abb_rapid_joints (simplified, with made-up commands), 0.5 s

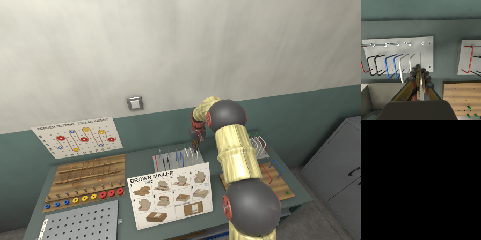R joints 9 37 26 71 0 45 -9, 706 -103 1030, 0 0 -100, -1 -100 0, 3. Torso joints 399. Base. Camera 61 169 1897, 72 -19 -67, -25 -97 0
MoveAbsJ [8.8,37.4,25.9,71.1,0.2,45.4,-8.6], v10, fine, tool0;
g_MoveTo 2.9;
Set_torso [398.8];
Set_base [0.0,0.0,0.0];

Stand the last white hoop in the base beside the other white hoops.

MoveAbsJ [8.8,38.7,26.8,70.9,0.2,43.6,-8.6], v40, fine, tool0;
g_MoveTo 0.0;
Set_base [0.0,-0.1,0.0];
